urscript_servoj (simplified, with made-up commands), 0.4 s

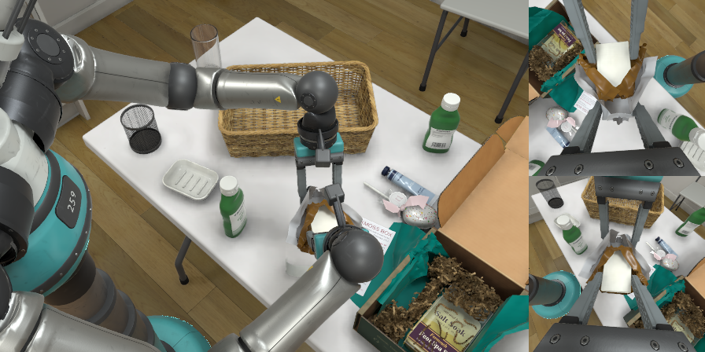R joints 44 12 -41 78 -112 84 -55, 447 61 219, -5 61 -79, 100 8 0, 53. L joints 36 31 -30 90 -121 98 -55, 441 144 195, 3 -32 -95, -100 -9 0, 50. Torso joints 337. Camera 352 -402 1029, -1 59 -80, 100 -4 -4
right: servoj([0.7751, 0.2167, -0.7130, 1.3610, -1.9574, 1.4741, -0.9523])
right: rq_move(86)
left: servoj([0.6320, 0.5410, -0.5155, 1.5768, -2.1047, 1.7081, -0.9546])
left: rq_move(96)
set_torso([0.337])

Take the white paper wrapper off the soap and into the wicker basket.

right: servoj([0.7739, 0.2172, -0.7120, 1.3636, -1.9574, 1.4719, -0.9507])
right: rq_move(116)
left: servoj([0.6281, 0.5482, -0.5124, 1.5806, -2.1007, 1.7075, -0.9575])
left: rq_move(110)
